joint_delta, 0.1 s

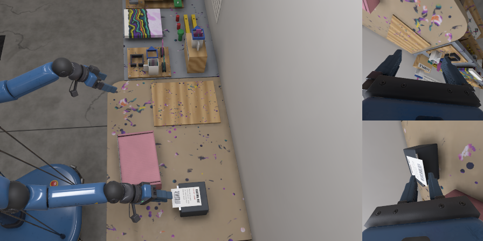R joints -3 12 69 -8 -21 -80, 690 -197 95, 87 -1 -50, -50 1 -87, 28. L joints 12 -15 123 0 -64 20, 482 302 187, 69 15 -71, -43 87 -24, 94. Torso joints 797. Base. Camera 610 -593 1372, 12 50 -86, 99 -12 7

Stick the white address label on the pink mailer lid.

R500536434485528513500 B500500500
